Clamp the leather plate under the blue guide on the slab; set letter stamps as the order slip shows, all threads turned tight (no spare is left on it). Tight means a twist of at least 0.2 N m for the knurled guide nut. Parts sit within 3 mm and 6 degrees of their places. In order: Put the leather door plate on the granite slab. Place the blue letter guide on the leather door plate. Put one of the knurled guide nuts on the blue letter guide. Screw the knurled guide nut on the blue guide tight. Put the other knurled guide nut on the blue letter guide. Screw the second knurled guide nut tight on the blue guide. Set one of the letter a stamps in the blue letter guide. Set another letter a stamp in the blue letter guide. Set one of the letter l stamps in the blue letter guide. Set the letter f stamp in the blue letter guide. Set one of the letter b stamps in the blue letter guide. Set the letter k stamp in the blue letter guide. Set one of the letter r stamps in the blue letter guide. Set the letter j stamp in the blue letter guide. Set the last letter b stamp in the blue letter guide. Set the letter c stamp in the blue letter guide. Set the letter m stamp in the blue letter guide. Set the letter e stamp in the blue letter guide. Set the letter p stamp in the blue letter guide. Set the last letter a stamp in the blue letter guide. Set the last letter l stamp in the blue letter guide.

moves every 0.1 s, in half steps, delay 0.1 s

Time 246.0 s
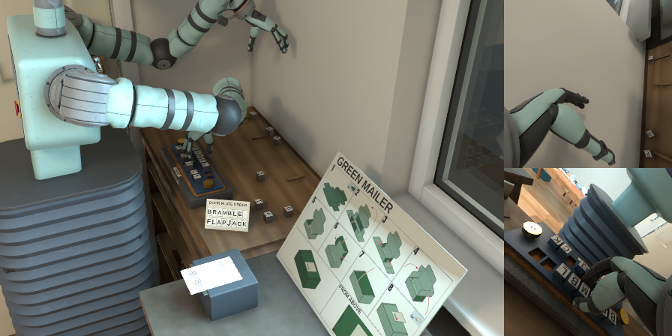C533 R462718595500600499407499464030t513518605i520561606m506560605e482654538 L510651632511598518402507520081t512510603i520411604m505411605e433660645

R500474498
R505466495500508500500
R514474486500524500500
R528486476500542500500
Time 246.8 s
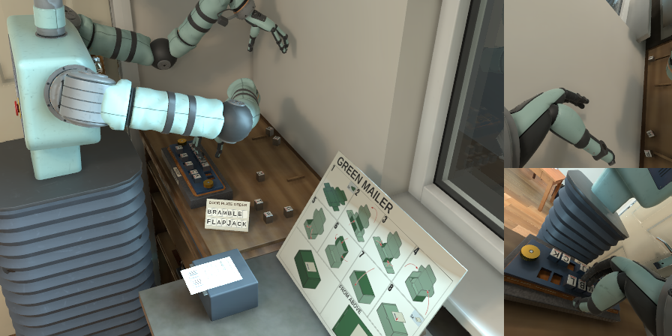C533 R471712588500600499400500507030t513518605i520561606m506560605e489650521 L510652632511598518402507520081t512510603i520411604m505411605e433660645

R549500459500574500500
R549502459500572500500
R551504459500572500500
R551506461500572500500
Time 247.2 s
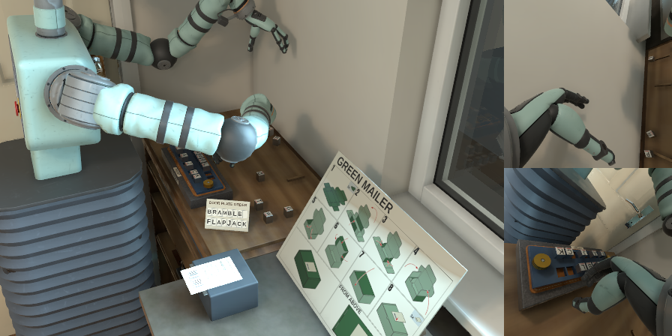C533 R483713580499600500420499559030t513518605i520561606m506560605e491649500 L510651632511598518402507520081t512510603i520411604m505411605e433660645

R549506461500574500500
R549504459500574498500
R549504461500572498500
R549506461500572500500e492470460
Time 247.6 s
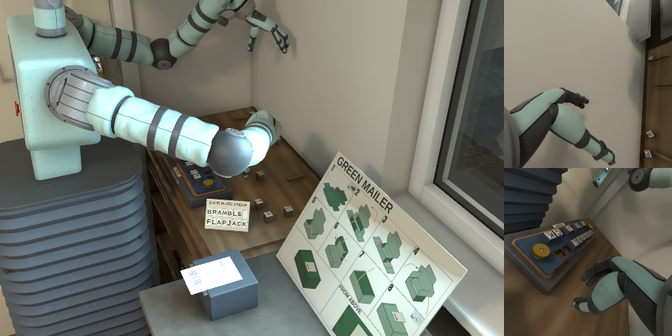C533 R495715571499600500464500593030t513518605i520561606m506560605e488646484 L511651632511598519402507520081t512510603i520411604m505411605e433660645

R549506461500574500500e493472469
R549504461500574500500e489488470
R549504461500574498500e484508471
R547504461498574498500
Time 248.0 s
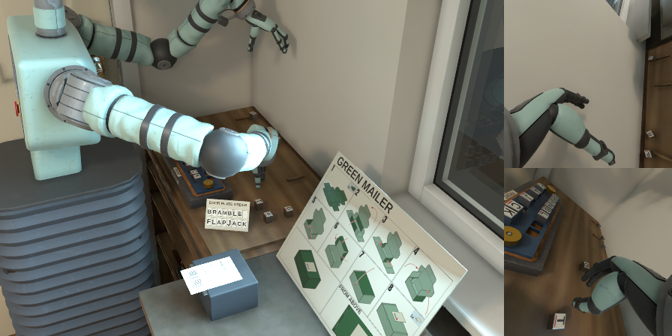C533 R506717562499600500519500598030t513518605i520561606m506560605e486641475 L511651632511598519402507520081t512510603i520411604m505411605e433660645

R549504461498574500500
R550506463500574498500
R550506463498574498500
R551504461498574498500
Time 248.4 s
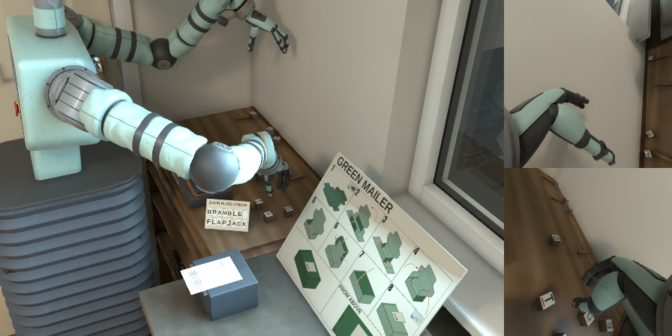C533 R517718554499600501568500573030t513518605i520561606m506560605e482646470 L510651632511598519402507520081t512510603i520411604m505411605e433660645

R551504461498576498500
R549504461498574500500
R546506463498572500500
R541506468498564500500
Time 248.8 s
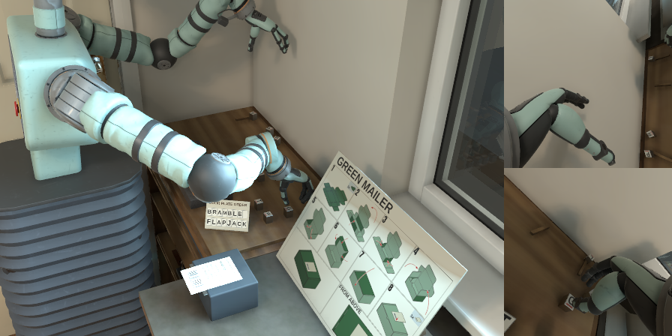C533 R529720545499600501597500525030t513518605i520561606m506560605e481652472 L511651632511598519402507520081t512510603i520411604m505411605e433660645

R532504475498550500500e509512530
R519504483498532498500
R505500495498514498500
R498498498
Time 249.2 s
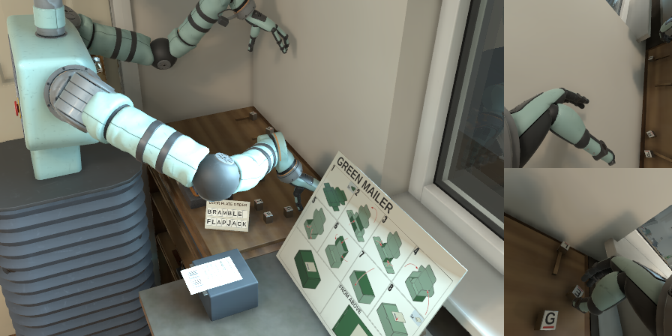C533 R537722539500600501599500488030t513518605i520561606m506560605e482655477 L511651632511598519402507520081t512510603i520411604m505411605e433660645

hold
hold
hold
R498496502
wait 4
R495496503
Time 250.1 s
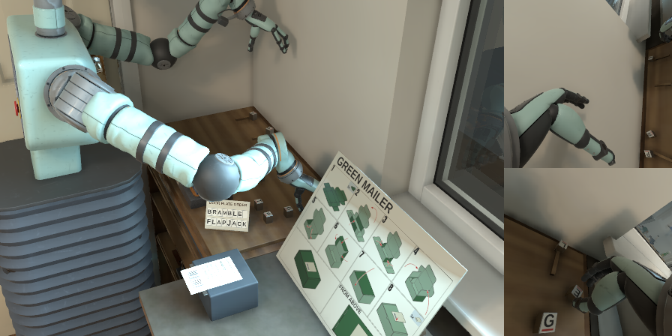C533 R537722539500600500599500487030t513518605i520561606m506560605e482655477 L511651632511598519402507520081t512510603i520411604m505411605e433660645

hold
R498496502
hold
hold
R498512502t500503500i500497500m500499500
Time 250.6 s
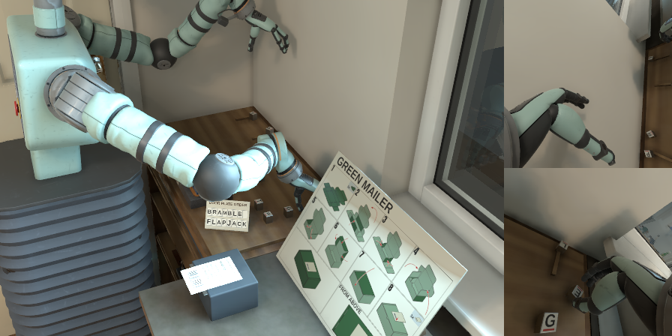C533 R537722539500600500599500487030t513518605i520561606m506560605e482656477 L511651632511598519402507520081t512510603i520411604m505411605e433660645

R498526502t500506500i500494500m500495500
R496518501500502502500i500494500
R498504500t500505500i500494500m500495500
Rt500504500i500494500m500495500
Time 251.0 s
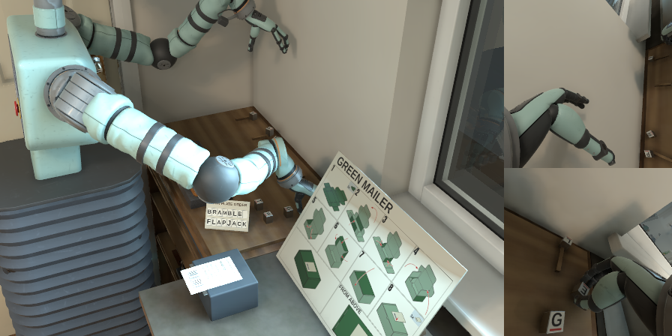C533 R537726540499600500599501486020t513523605i520555606m506556605e482658478 L511651632511598519402507520081t512510603i520411604m505411605e433660645

Rt500504500i500494500m500495500
Rt500499500i500499499m500498500
Rt501507498i499496498m500498499
Rt501514496i498494498m499496498
